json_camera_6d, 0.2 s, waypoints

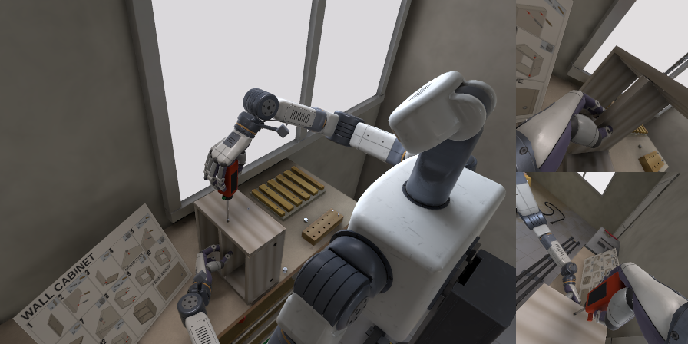R -78 29 926, -11 82 56, -72 33 -62, 36, tips 7 18 123, 20 67 126, 4 71 126, -13 62 122, -27 86 110. L -101 253 1110, 72 -26 64, 67 52 -54, 10, tips 20 -35 124, 23 -60 126, 8 -60 125, -10 -43 56, -22 -42 51. Base. Camera 1031, 4 -77 -64
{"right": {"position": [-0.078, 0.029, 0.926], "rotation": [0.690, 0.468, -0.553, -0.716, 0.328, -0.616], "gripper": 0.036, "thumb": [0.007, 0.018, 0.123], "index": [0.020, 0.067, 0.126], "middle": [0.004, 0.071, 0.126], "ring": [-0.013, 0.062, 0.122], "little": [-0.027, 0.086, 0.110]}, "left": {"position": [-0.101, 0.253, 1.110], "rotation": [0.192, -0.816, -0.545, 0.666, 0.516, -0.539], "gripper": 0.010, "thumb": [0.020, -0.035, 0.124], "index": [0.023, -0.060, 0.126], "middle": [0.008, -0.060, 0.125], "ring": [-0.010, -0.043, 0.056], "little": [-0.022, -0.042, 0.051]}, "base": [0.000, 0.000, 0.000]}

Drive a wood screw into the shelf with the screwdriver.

{"right": {"position": [-0.079, 0.036, 0.934], "rotation": [0.688, 0.464, -0.558, -0.720, 0.333, -0.610], "gripper": 0.022, "thumb": [0.011, 0.051, 0.114], "index": [0.020, 0.046, 0.118], "middle": [0.005, 0.056, 0.122], "ring": [-0.012, 0.057, 0.120], "little": [-0.028, 0.086, 0.110]}, "left": {"position": [-0.100, 0.259, 1.114], "rotation": [0.184, -0.825, -0.534, 0.664, 0.505, -0.551], "gripper": 0.000, "thumb": [0.017, -0.059, 0.114], "index": [0.021, -0.043, 0.120], "middle": [0.005, -0.049, 0.121], "ring": [-0.010, -0.043, 0.056], "little": [-0.022, -0.042, 0.051]}, "base": [0.000, -0.001, 0.000]}
